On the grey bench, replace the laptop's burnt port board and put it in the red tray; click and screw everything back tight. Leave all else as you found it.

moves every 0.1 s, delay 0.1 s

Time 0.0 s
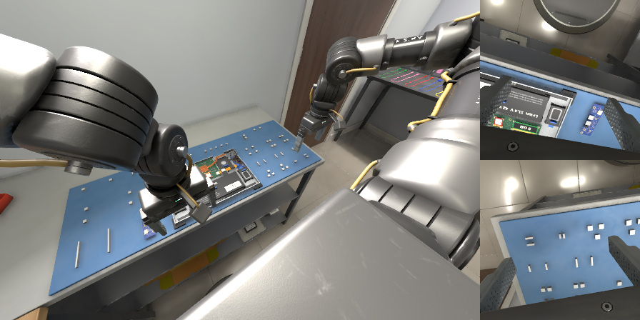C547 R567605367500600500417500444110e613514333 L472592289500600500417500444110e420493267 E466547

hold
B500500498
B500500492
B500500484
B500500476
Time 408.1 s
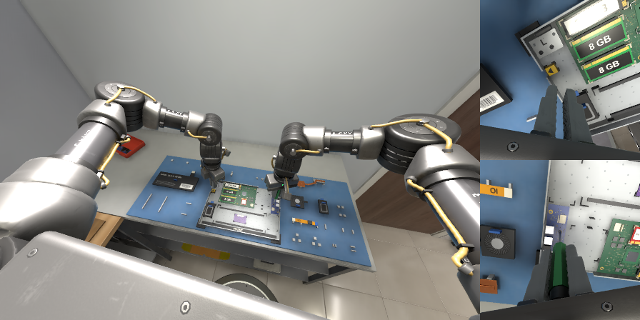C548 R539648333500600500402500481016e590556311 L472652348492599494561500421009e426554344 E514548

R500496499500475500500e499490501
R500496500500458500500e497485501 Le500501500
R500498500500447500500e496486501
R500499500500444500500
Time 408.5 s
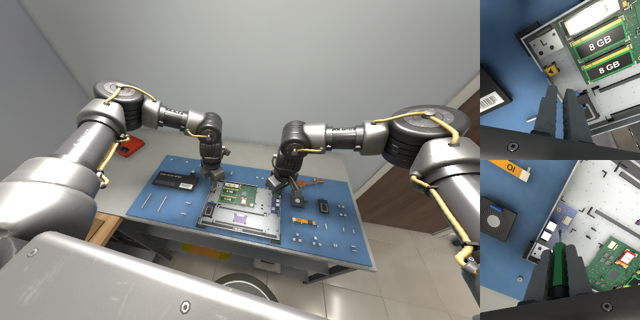C548 R539646333500600500420500440016e590552311 L472651348492599494561500421009e425553344 E514548

R501500500500443500500
R501499500500442500500e495485500
R500500500500442500500
R499500500500442500500
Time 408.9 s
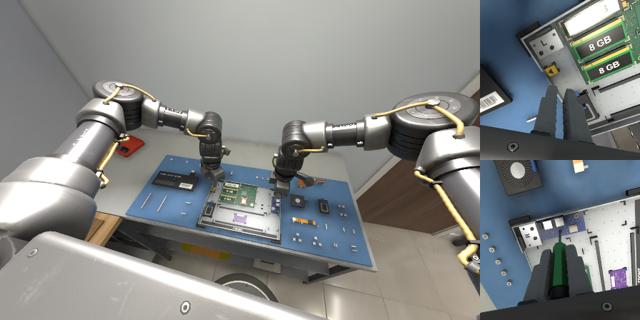C548 R539645333500600500490500400016e588545311 L472650348492599494561500421009e425552344 E514548

R500499500500443500500e491486501
R501500500500443500500
R500500500500443500500
R500501499500442500500e490487500
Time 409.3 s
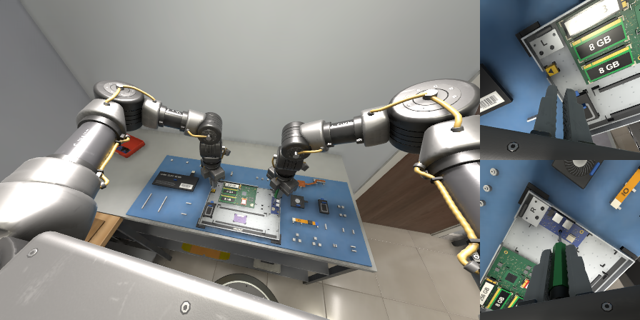C548 R539646333500600500574500433016e584540312 L472651348492599494561500421009e425553344 E514548

R500499500500443500500
R500499500500443500500e495495500
R500499500500442500500e501501500
R500500500500442501500e501502500
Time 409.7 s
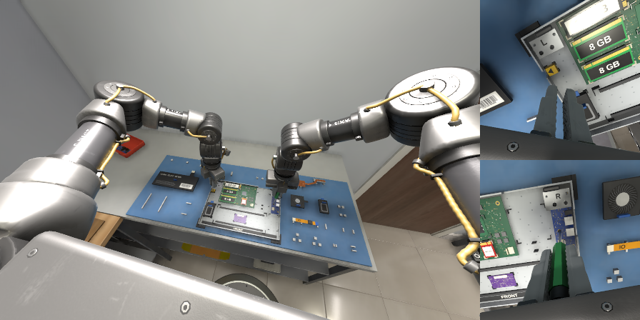C548 R539646333500600500600500509016e582537312 L472651348492599494561500421009e426553344 E514548

R500500500500442501500e500500500
R500500500500442500500e499499500
R500500499500443500500e499499500
R500500499500443500500e500500500
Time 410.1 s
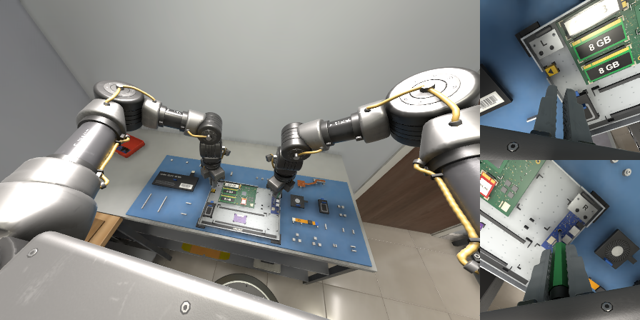C548 R539646333500600500568500573016e581536311 L472651348492599494561500421009e425553344 E514548

R500499500500442500500e502502500
R500500500500442500500
R500501500500456500500
R500501499500477500500
